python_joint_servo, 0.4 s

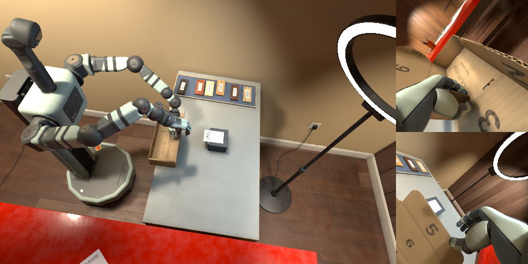R joints 114 7 83 52 66 5 -53, 672 -38 1159, 13 2 -99, 98 17 13, 24, tips 13 21 104, 18 57 105, 3 58 105, -11 58 102. L joints 95 19 43 59 8 -42 -101, 588 97 873, 2 -4 -100, -11 99 -4, 16, tips 13 -30 103, 18 -56 104, 4 -60 104, -10 -56 102. Torso joints 770. Base. Camera 756 -631 2179, -1 50 -86, 99 14 7
right.servo_j([1.992, 0.120, 1.455, 0.911, 1.152, 0.095, -0.924])
right.gripper.move(0.024)
right.move_thumb(0.013, 0.021, 0.104)
right.move_index(0.018, 0.057, 0.105)
right.move_middle(0.003, 0.058, 0.105)
right.move_ring(-0.011, 0.058, 0.102)
left.servo_j([1.658, 0.335, 0.755, 1.035, 0.132, -0.727, -1.766])
left.gripper.move(0.016)
left.move_thumb(0.013, -0.030, 0.103)
left.move_index(0.018, -0.056, 0.104)
left.move_middle(0.004, -0.060, 0.104)
left.move_ring(-0.010, -0.056, 0.102)
torso.move(0.770)
base.move(0.000, 0.000, 0.000)

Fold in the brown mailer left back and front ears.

right.servo_j([1.984, 0.117, 1.453, 0.923, 1.154, 0.114, -0.897])
right.gripper.move(0.020)
right.move_thumb(0.013, 0.025, 0.104)
right.move_index(0.018, 0.055, 0.105)
right.move_middle(0.003, 0.055, 0.105)
right.move_ring(-0.010, 0.055, 0.102)
left.servo_j([1.625, 0.319, 0.745, 1.002, 0.132, -0.733, -1.775])
left.gripper.move(0.022)
left.move_thumb(0.013, -0.026, 0.104)
left.move_index(0.018, -0.059, 0.105)
left.move_middle(0.004, -0.062, 0.105)
left.move_ring(-0.011, -0.057, 0.102)
torso.move(0.769)
